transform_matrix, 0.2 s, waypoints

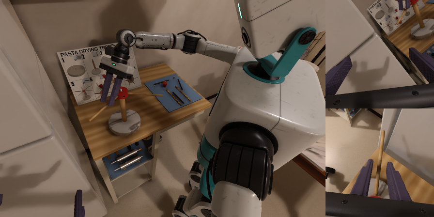R 540 104 241, 0 57 -82, 100 0 0, 30. L 383 460 317, 74 -58 -33, -67 -61 -43, 128. Base. Camera 143 439 716, 28 -64 -72, -88 -48 9
right matrix: 0.001 1.000 0.003 0.540 0.818 -0.003 0.575 0.104 0.575 0.002 -0.818 0.241; gripper: 0.030
left matrix: -0.050 -0.667 0.743 0.383 -0.543 -0.607 -0.581 0.460 0.838 -0.433 -0.332 0.317; gripper: 0.128
base: 0.000 0.000 0.000

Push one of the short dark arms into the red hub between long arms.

right matrix: 0.010 1.000 0.009 0.537 0.824 -0.014 0.567 0.090 0.567 0.001 -0.824 0.288
left matrix: -0.050 -0.667 0.743 0.384 -0.543 -0.607 -0.581 0.459 0.838 -0.433 -0.332 0.317
